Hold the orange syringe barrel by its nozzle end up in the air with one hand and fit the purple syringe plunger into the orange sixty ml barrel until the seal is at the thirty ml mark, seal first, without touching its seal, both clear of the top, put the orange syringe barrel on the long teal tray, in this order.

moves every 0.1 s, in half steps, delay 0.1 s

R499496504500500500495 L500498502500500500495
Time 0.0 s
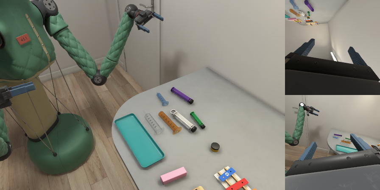C540 R395609401583507555552457426110e302715409 L516616548568518429573467560110e412704550

R507500504501502502500 L499500498502504499500
R519506505502508507490 L501504488506510493490
R535512507505514512500 L504510476511518490500
R549516509508518517496 L505514466516526487495
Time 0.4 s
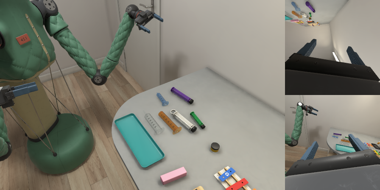C540 R399611401585510551550461423100e302715408 L517617545563519425575462554100e413704552

R558518509509520521500 L506516460519530484500
R558520509509522521495e521496491 L504516460519530484495
R556520508509522521500e528496495 L504516460519530484500
R555520510509522521495e532496496 L504516462519530484495
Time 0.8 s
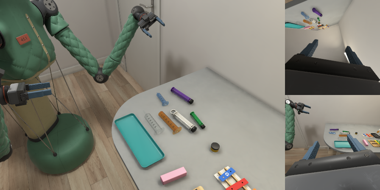C540 R412616403590519539543474413091e306714407 L518621536549524416579447530090e415704559

R555520510509522521500e533494492 L504516462519530484500
R555522510510522519495e539494492 L504516462519530484495
R556522508510522519500e543494493 L506516462519530484500
R556520508509522521495e549492494 L505516464519530484495e527486538
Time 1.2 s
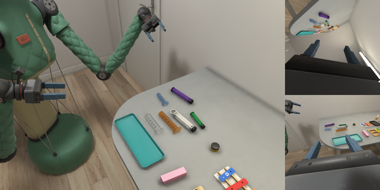C540 R424621404591530527532486406081e313713405 L520625527533532411576435505080e420702565

R553520510509522521500 L503516464519530484500e528484553
R555520510509522521496 L503518464519530484495e533482579
R555520510511522521500 L505518464519530484500e536478575
R553520510510520519495 L507518467519528484495e535472548
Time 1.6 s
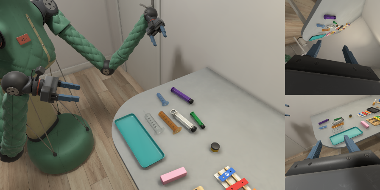C540 R436626406589543515518497402072e324711404 L521629519517541410567428480070e427698578

R553520510510520519500 L505516464519530484500e538466545
R552522507509522521495 L504516462519530484495e541462556
R551520509509522521500e552476482 L505516466519530484500e543460548
R551520511510520519495e532462448 L505516466518530486495e544454546
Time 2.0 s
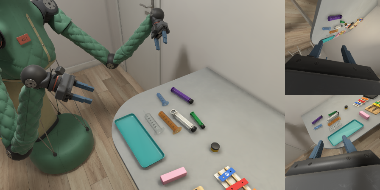C540 R448631407583555505502506400062e336707404 L522634511504552415551426457060e435691589

R551520509510520519500e523448427 L505516464519530484500e545450541
R552520507511522521496e524440422 L505516464519530484495e542452521
R549520509512520519500e531438429 L505516466519528484500e542450515
R549520509510520519495e535436437 L507516467519528484495e546444522
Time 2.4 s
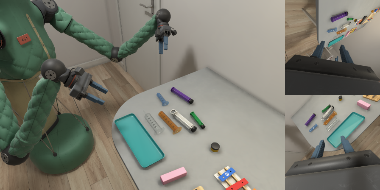C540 R459636409575566498486513402053e341696389 L524638503492563423532428438050e443681595

R551520509509520521500e542434441 L508516467519530484500e546442514
R551520511509520521495e546430448 L507516467519530484495e546436512
R551520511512520519500e549432455 L507516467519530484500e544438505
R551518511512522519500e553432462 L508516467519530482500e540444488
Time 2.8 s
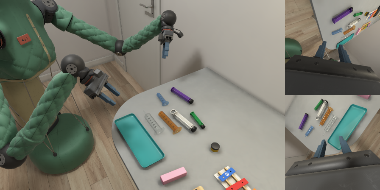C540 R471641411563577492469516406043e350682377 L526642496485575435508436424040e452669599

R549520511512520519500e554432468 L508516467519528484500e537444483
R549520511509520521500e556432475 L507516465519528484500e540436488
R549520511510520519500e557434480 L508516469519528484500e537442478
R550520513512520519500e560432484 L508518467519530484500e533446467
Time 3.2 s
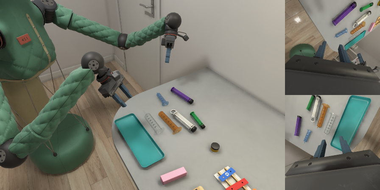C540 R481646413550586489453516413043e360667371 L528647489482585450485447416040e460657597

R550520513512520519500e560432491 L510518468519530484500e534438472
R548518512510520519500e561434497 L512518468519528482500e531440469
R548520512510520519500e560436501 L512518470519528482500
R550522513511520521500e561436505 L508520467519530484500
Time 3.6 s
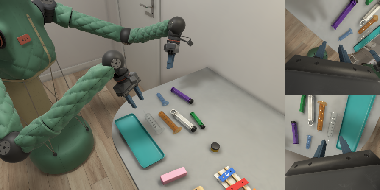C540 R492651416535593489438514423043e371653369 L531652482483593466461462416040e466646592

R550522513511522521500e563438512 L511520466519530484500
R550522513512522519500e565460529 L510522468519530484500
R550522515512520519500e565468537 L510522468519530482500
R550524515510520519500e566466542 L513522466519530482500
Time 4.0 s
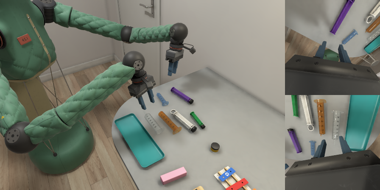C540 R503657418518598493425509435043e384643373 L534657474488598483440479423040e469640582

R550522515510520519500e565468546 L512524468519528484500
R547522516510520519500e566466548 L512524468519528484500
R542520513508518517500e559466544 L511522472516526486500
R531512508505514512500 L507512479511520488500
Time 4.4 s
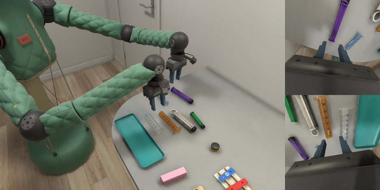C540 R514663421504600498416502446043e395635380 L537663467497600497424496435040e470634573

R517506506504508507500 L503506488506510493500
R505500503501504502500 L499500496503504497500
hold
hold
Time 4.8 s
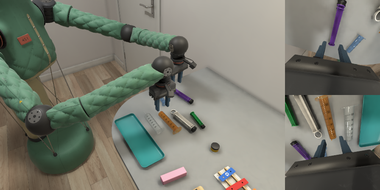C540 R516664421500600499413500450043e398634382 L537664466500600501421500439040e471633571

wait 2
R499496504 L498496501
R497494503 L498494501
R497494503
hold
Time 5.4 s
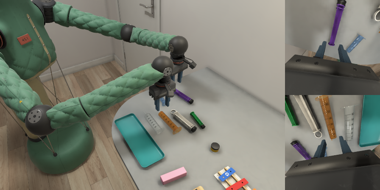C540 R516663421500600499414500450043e398634382 L537664466500600501421500439040e471633571

hold
R498498501 L498500501
R498510501 L498512501
R498528501 L498526501
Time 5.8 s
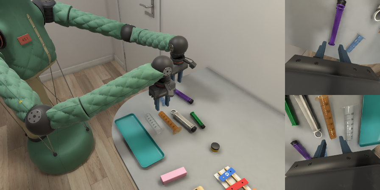C540 R516664422500600499414500450043e398634382 L537664466500600501421500439040e470634571

R498546500 L500544500
R500554500 L498554500
R500548502 L498550501
R498534501 L498536501
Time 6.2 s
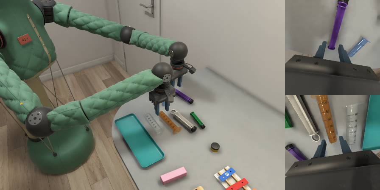C540 R516674421500600499414500450043e396639383 L537674466499600501421500439040e469638571

R498520501 L497522503
R498510501 L498512501
R498504501 L500504502
hold
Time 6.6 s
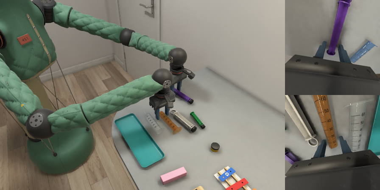C540 R516679421500600499414500450043e396640383 L537679466500600501421500439040e468640571

L498498501
R500496502500500500460 L498498501498500500460
R500496502500500500460
R500496502500500500460
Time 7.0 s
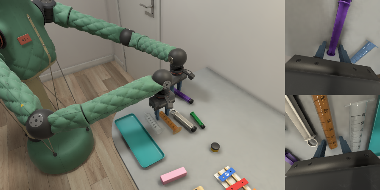C540 R516679421500600500414500450037e396640384 L537679466500600500421500439030e468640571

R498496501500500500471
hold
hold
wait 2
R500470502 L498480501
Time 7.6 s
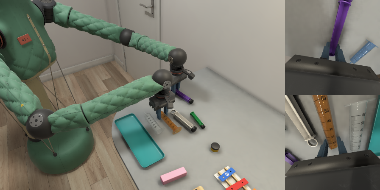C540 R516679421500600500414500450028e396640383 L537679466500600500421500439018e468640571

R500442502498498500500 L498460501
R500420502498490500500 L500440502
R499420504498480500500 L499432504500502500500e510466484
R501438502496470501500 L506436508500510498500
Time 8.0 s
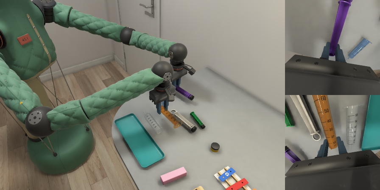C540 R517665421501600498417500444028e398634382 L538669466500600500420500440018e470636571

R502468500494464500500 L513448514501518494500
R502484500494460500500 L516468517500524492500
R502488500494460500500 L518476517500524492500
R503488503496460501500 L518486517500524494500
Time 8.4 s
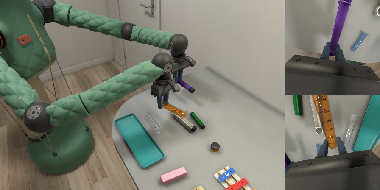C540 R517661421501600494436496423028e399629381 L541662469505600500412504452018e472631574

R503488503496460499500 L516486517500524492500
R502490500494460499500 L516488517500524492500
R502488500494462500500 L516486517500524492500
R502488500494460500500 L516486517500524492500
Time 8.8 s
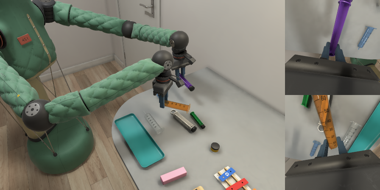C540 R518659421503600491461493408028e400625381 L545660472510599499405509469018e472629578

R504488501494460500500 L516488517500524492500
R504488501494460500500 L517490515500524492500
R503488503496462499500e510498511 L515490514500524492500
R504488501496462499500 L515488514500524492500
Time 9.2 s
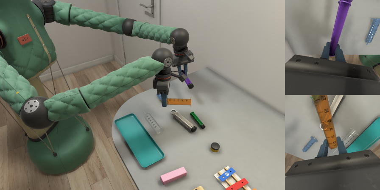C540 R520657422506599488489489401028e400622380 L549658475516599497402515486018e473627582

R502490500494462500500 L513486512500524494500
R502488500494460500500 L512488509500524494500
R502490500494460500500 L512490509500524492500
R504490501496460499500 L512488509500524492500
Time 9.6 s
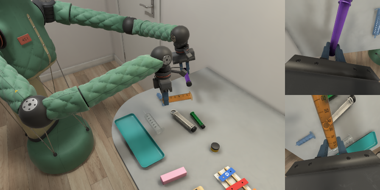C540 R520656422509599486518484403028e400619379 L552656477520598494402520504018e473625586

R503488503496462499500 L513488507500524492500
R503488503494460500500 L511488505500524492500e503490497
R503488503494460500500 L509488504500524492500
R503488503494460500500 L509486504500524492500
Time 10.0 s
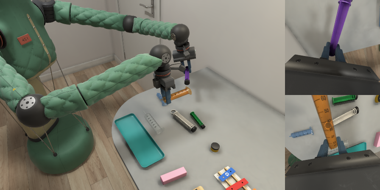C540 R522654422513598485545481413028e399617378 L555654478524597490406526521018e473623589

R504488501496460501500 L507488504500524494500
R504488501496460501500 L506488500500524492500
R504488501496460499500 L507488498500524492500
R501488502494462499500 L505488497500524492500
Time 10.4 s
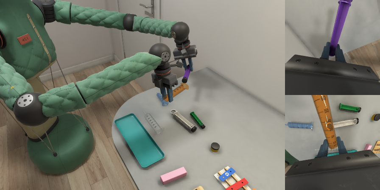C540 R523653422517598486568478430028e399614376 L557653479527595486412531537018e474622591

R502490500494462499500 L503488497500524494500
R501492502496468501500 L501490496500518494500
R501494502498478501500 L501492496499512496500
hold
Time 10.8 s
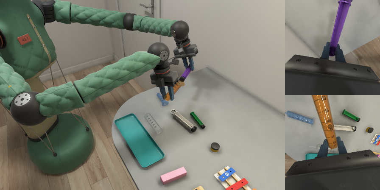C540 R524651423520597487582476448028e398612375 L558651478529594482419534548018e473622593

hold
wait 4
R496494499 L496494499
hold
hold
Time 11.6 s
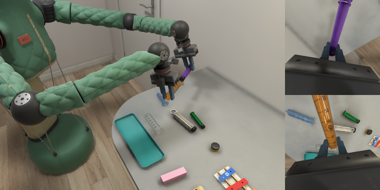C540 R524651422520597487583476449028e398612375 L558651478529594482420534549018e474622593

hold
L494498492500502500500
L490500483500504500500
L488500481
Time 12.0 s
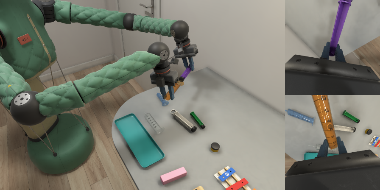C540 R524651422520597487583476449028e398612375 L557651476529594481420534550018e474622592

L490498483
L491496487
L492496490
L492496492
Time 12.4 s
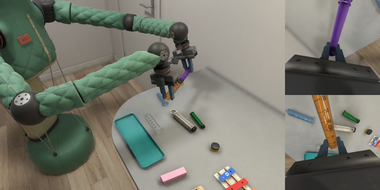C540 R524651422520597487583476449028e398612375 L556651473529594481421534550018e474622590

L492496492
L491496494
L493496494
R498496501500498498500 L494496492
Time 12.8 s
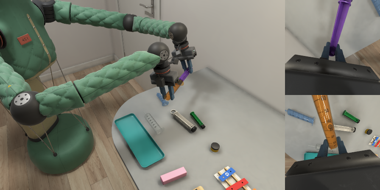C540 R524651422520597487583476449028e398612375 L555651471529594481420534550018e474622589

L494496492500502500500
L497494489500506500500
L500494485500512498500
R500496506502500499500 L503492482502514499500
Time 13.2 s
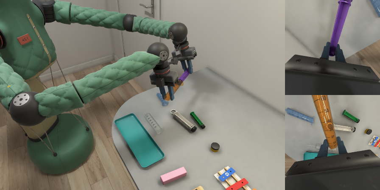C540 R523651422521597487583476449028e398612375 L555651470529594481423534553018e474622587

R500496506 L500492484502512499500
L489496493498498501500
L477502502493484502500
L469504507490476506500
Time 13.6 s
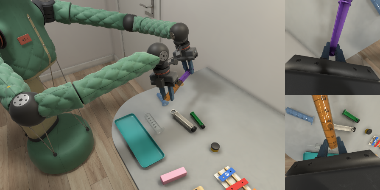C540 R523651422520597487583476450028e398612375 L554651470529594481422534552018e474622587

L472504505492478506500e496514499
L487498495498496501500
L506490485503516497500
L512488476507526496500
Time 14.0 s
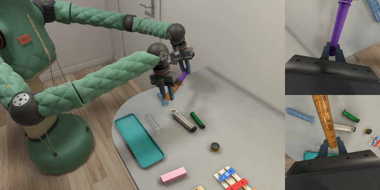C540 R523651422521597487582476448028e397612375 L553652470529594481419535548018e474622588

L510488478507526496500
R500496508 L495494488500508500500
L480500499493488502500
L472502505491478504500
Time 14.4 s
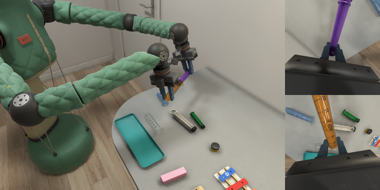C540 R523651421520597487583476450028e398612375 L554651469529594481422534552018e474622587

R501494511 L473502501493480504500
L487498493497496503500
R502496509502500499500 L500494485502512500500
L502492484502514499500
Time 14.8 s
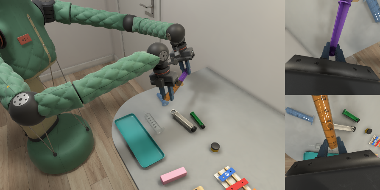C540 R523651421520597487582476449028e398612375 L553652470529594481419534548018e474623588

hold
hold
hold
L495494488500508500500
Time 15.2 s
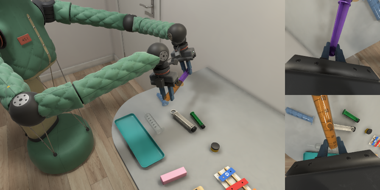C540 R523651421520597487583476449028e398612375 L553651469529594481420534550018e474622587

L498492485500510498500
L488496491498500501500
L478502498493488502500
R501496511 L483500496495492503500
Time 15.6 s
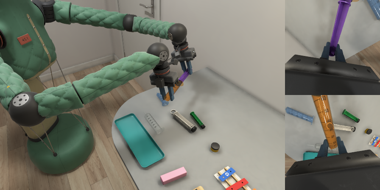C540 R523651421520597487583476450028e398612375 L553652469529594481419535548018e474623588

L494494490500504500500
L497492487502508500500
hold
hold
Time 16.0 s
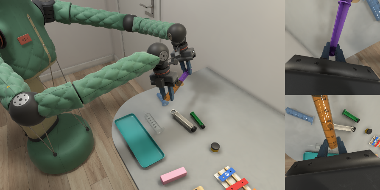C540 R523651421520597487583476449028e398612375 L553651469529594482420534550018e474622587

hold
L493496496498502500500
L496496499
R500496508500500500500 L498496500
R500496506500500500520 L500496502500500500500
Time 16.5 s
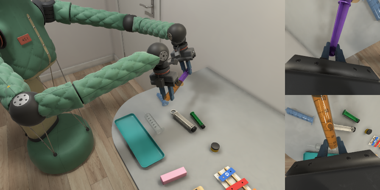C540 R523651422521597487583476449028e398612375 L553651469529594481420534550018e474622587

hold
hold
hold
R494496499
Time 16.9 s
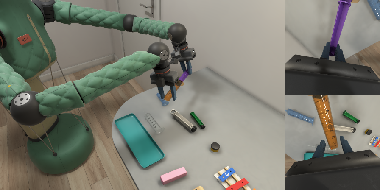C540 R524651423520597487583476449048e398612375 L553651469529594481420534550018e474622587

R487496488
R477498476
R474498466498502500500
R473498468498502500464
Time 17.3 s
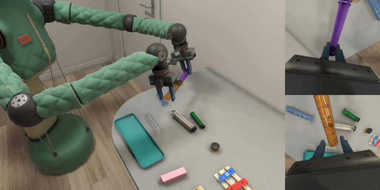C540 R521651419521597487583476449048e394612371 L553651470529594481420534550018e474622587

R479498484
R486500498
R494498509
R500498508
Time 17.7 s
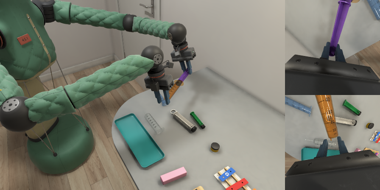C540 R517652416521597486582475449012e392613369 L553651469529594482420534550018e474622587

R502496507 L498496501
R500496506
hold
hold
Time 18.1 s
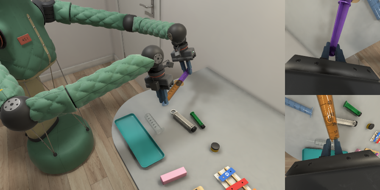C540 R518651417521597486582475449012e393612370 L553651470529594481420534550018e474622587

R500496502500500498488
hold
R500498502500500500500
hold
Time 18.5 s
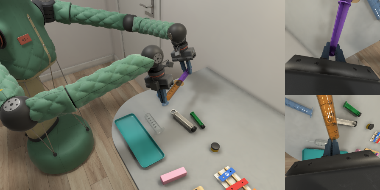C540 R518651417521597486582475449003e393613370 L553651470529594482420534550018e474622587

hold
R498496501
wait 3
L498496500500500500524
hold
hold
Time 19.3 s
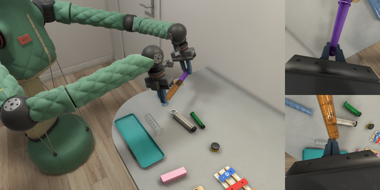C540 R518652417521597486582475449003e393613370 L553651469529594482420534550018e474622587

hold
hold
hold
hold
hold
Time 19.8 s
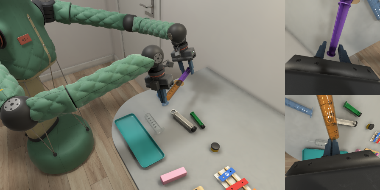C540 R518652417521597486582475449003e393613370 L553651469529594482420534550042e474622587

L503498511
R498496501 L512498526
L519496538
L522496543
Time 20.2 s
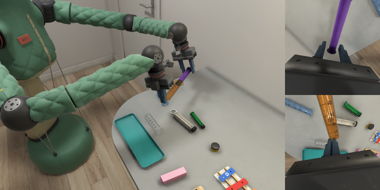C540 R518652417521597486582475449003e393612370 L556651474529594482420534550042e474622590

L518496534500500500471
L508498517
L500500502
L497500497
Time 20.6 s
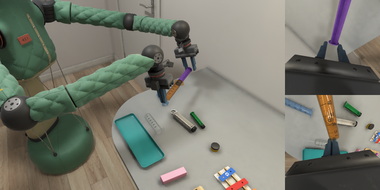C540 R518651417521597486582475449003e393612370 L558652478529594482420534550013e473622592

L497498497
L497496497
L493496494
L492496492
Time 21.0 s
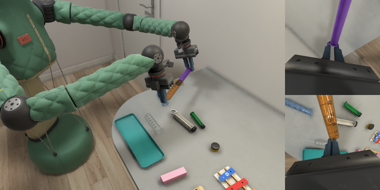C540 R518651418521597486582475449003e393612370 L558652477529594482420534550013e473622592

L491498487e502498476
R498496501502500499500 L488498482498500500500
R499496504503498497500 L485496480498502501500
L480496474
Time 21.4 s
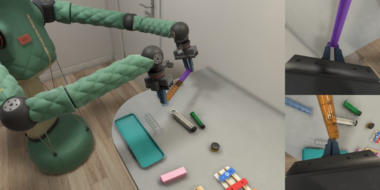C540 R518652416521597486582475449003e392613369 L557652475529594482420534550013e474622591

R503496513505498497500 L480496472496502501500
R504496516 L478496472
L478496472
L477496469
